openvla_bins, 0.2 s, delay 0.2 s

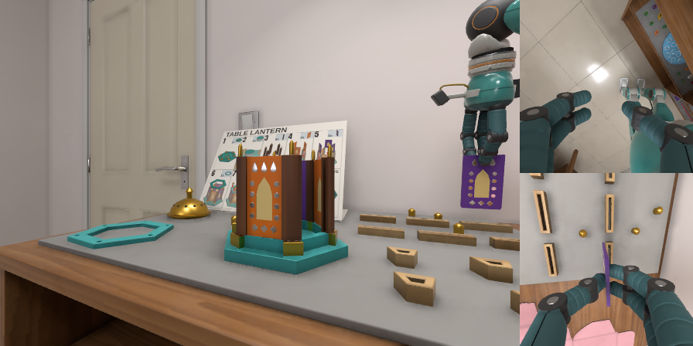R 421 -31 430, 8 98 17, 37 -18 91, 0, tips 0 -7 145, 12 8 146, -12 8 147. L -389 -112 -17, 0 100 0, 91 0 42, 35, tips 0 27 145, 12 -25 146, -12 -25 146. Base. Head -25 0. Camera 123, 0 -100 0

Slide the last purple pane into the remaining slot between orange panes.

99 116 111 124 106 128 0 128 128 128 128 128 128 128 128 128 128 128 128 128 128 128 72 128 128 128 128 128 128 128 128 128 128 128 128 128 128
